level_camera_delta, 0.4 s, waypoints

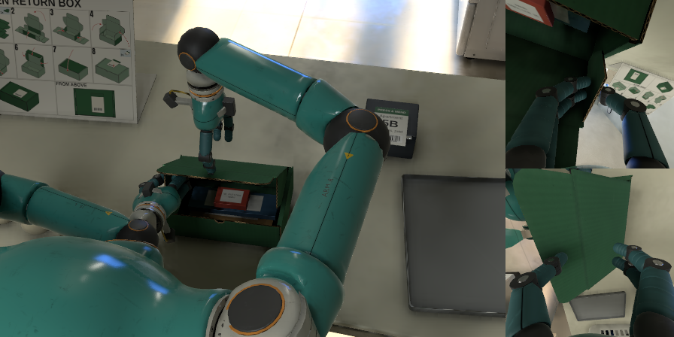R -118 841 794, 1 100 -1, 22 0 98, 67, tips 0 -42 145, 12 42 147, -12 42 146. L -223 930 814, 9 35 93, -97 24 1, 3, tips 0 12 145, 12 -7 144, -12 -11 146. Base. Camera 1061, -4 75 66, 100 6 0

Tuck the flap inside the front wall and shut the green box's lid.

R500501500500500500502t500499500i500500500m500500500 L501499500500500499516t500507500i500491502m500490501 B500500500
